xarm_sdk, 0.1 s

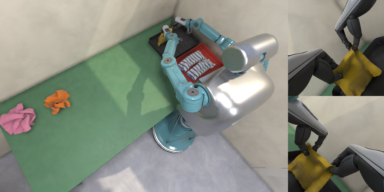R 708 -176 950, 35 24 -91, 84 36 41, 0, tips 15 35 125, 21 50 126, 4 51 126. L 691 -84 931, 42 -14 -90, -89 15 -44, 1, tips 15 -31 124, 20 -46 124, 5 -47 126. Base. Camera -41 664 1939, 28 -30 -91, -49 -86 13
right.set_servo_cartesian([708.1, -175.8, 950.1, 155.6, -4.2, 115.0])
right.set_gripper_position(0)
right.move_thumb(15.0, 35.4, 124.9)
right.move_index(21.2, 49.8, 125.5)
right.move_middle(3.8, 50.6, 126.3)
left.set_servo_cartesian([690.8, -83.9, 931.1, -154.1, -3.7, -101.2])
left.set_gripper_position(6)
left.move_thumb(15.2, -30.8, 124.5)
left.move_index(20.5, -46.2, 124.2)
left.move_middle(4.8, -46.7, 125.5)
base.move(0.0, 0.0, 0.0)

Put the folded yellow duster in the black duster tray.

right.set_servo_cartesian([697.1, -179.1, 935.0, 156.1, -4.1, 114.5])
right.move_thumb(16.1, 50.8, 120.0)
right.move_index(19.9, 39.3, 121.3)
right.move_middle(4.4, 45.2, 123.3)
left.set_servo_cartesian([681.6, -84.6, 916.0, -154.8, -3.6, -101.6])
left.set_gripper_position(0)
left.move_thumb(16.5, -48.4, 119.6)
left.move_index(19.9, -35.9, 120.5)
left.move_middle(5.0, -41.7, 122.9)
